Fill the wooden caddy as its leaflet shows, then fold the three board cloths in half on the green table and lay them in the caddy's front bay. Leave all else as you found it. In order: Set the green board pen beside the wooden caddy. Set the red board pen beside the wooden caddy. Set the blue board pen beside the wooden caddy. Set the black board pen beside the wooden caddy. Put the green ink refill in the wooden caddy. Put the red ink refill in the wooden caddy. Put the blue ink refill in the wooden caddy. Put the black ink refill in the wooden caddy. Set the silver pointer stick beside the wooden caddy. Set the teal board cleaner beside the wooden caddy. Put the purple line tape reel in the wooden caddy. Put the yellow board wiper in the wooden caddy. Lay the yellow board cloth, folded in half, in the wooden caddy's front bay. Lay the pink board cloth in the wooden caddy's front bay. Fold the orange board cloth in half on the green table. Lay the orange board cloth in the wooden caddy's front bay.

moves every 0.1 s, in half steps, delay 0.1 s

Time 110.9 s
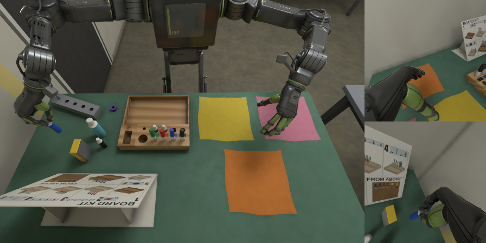C559 R381631336495600498420495440005t515535624i524552625m506557626r490542557l478542551e375586423 L569639339454589504509500600096t515512623i521394624m504394625r487393622l472396602e629608428

R593498525503522500500t500512497i499497499
R594500524503522500500m499491496
R594498524501520498500t501512496
R594498524501520498500e539476449
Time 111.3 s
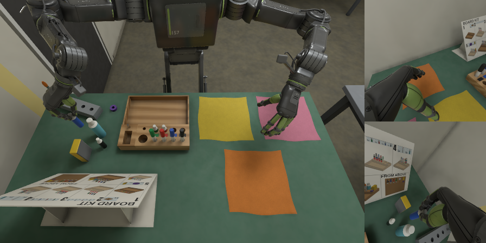C559 R399631340495600499412495452005t515535625i524553625m507557626r490543556l478542551e380583416 L569640339454589504509500600096t515512623i521394624m504394625r487393622l472396602e629608428

R594500524500522500500e546474447
R594498524500522500500e554468446
R594498521501524498500e568450448
R593496515501522498500e578444450
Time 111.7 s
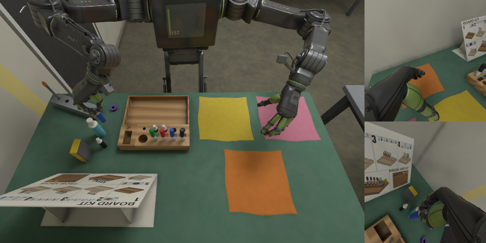C559 R420632345495600499406495466005t515535624i524553625m506557626r490543556l478542551e390577405 L569640339454589504509500600096t515512623i521394624m504394625r487393622l472396602e629608428

R594498514500518500500e585450455
R595498509500514500500e585462458
R592498505501512498500e590464464
R593498501501510498500e592474465
